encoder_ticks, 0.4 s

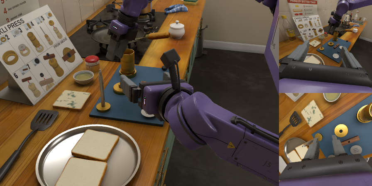R joints 117 10 57 71 94 69 58, 641 -25 184, 33 9 -94, -37 -90 -22, 40. L joints 140 111 48 121 -24 -55 126, 472 300 287, 55 -82 -17, -83 -54 -13, 94. Torso joints 772. Base. Camera 371 846 616, 17 -82 -55, -98 -20 -1
3385,2159,2691,2852,3121,2838,2708,40,3642,3306,2596,3419,1778,1426,3478,94,772,0,0,2048

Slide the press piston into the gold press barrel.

3386,2063,2698,2823,3092,2773,2428,40,3642,3305,2598,3420,1778,1426,3481,94,771,0,0,2048
